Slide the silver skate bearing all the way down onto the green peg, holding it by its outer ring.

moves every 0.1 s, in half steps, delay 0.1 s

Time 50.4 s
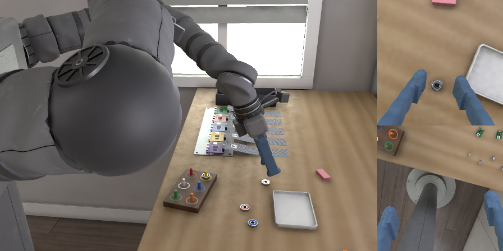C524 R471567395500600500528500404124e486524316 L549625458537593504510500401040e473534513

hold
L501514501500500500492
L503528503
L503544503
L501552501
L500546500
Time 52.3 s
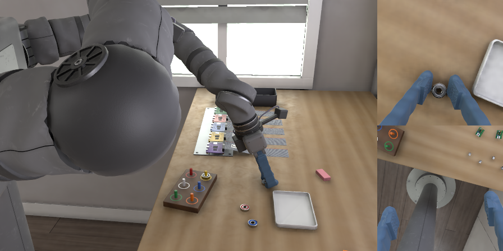C524 R471567395500600500528500404124e486524316 L550636459537593504510500401021e474540512

hold
hold
L500510500500500500492
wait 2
L500502500
L500490500
L497472500
L493454499
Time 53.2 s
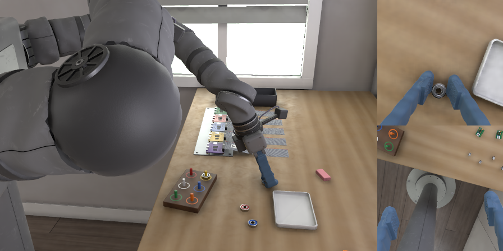C524 R472567395500600500528500404124e486524316 L550635459537593504509500400020e474540512

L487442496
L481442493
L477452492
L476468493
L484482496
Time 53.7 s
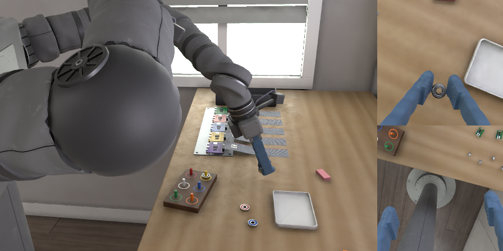C524 R471567396500600500528500404124e486524316 L546624458538592504509500400020e472532515

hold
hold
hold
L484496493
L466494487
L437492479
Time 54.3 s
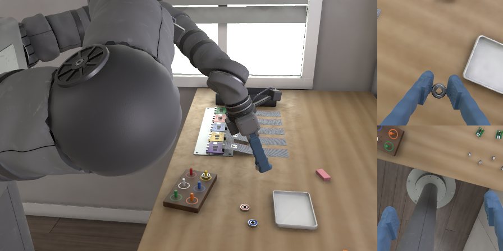C524 R472567396500600500528500404124e486524316 L544623457538593504510500400020e471531516

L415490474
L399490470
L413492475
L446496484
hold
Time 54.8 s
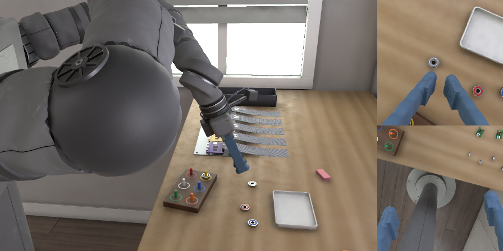C524 R471567395500600500528500404124e486524316 L528621452538592504510500400013e469527518

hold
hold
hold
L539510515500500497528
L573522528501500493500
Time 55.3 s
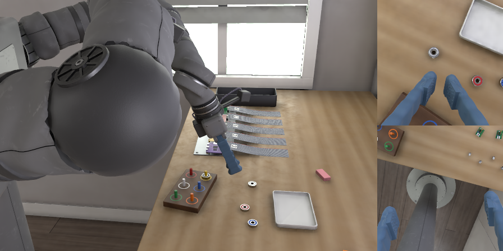C524 R471567395500600500528500404124e486524316 L525621451538593504510500400013e469527518

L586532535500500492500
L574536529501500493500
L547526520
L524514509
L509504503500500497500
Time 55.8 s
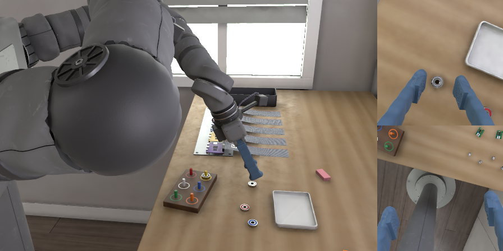C524 R471567396500600500528500404124e486524316 L539626457541591504510500400041e471532517

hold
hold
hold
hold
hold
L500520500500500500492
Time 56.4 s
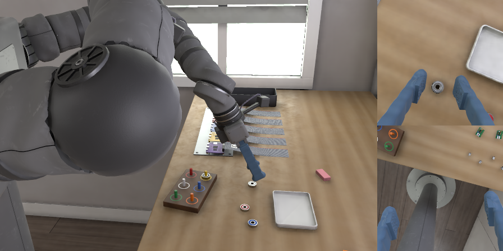C524 R471567396500600500528500404124e486524316 L540627457542591504510500400041e471532517

L500538503
L500548503
L500542500
L500532500
L500524500
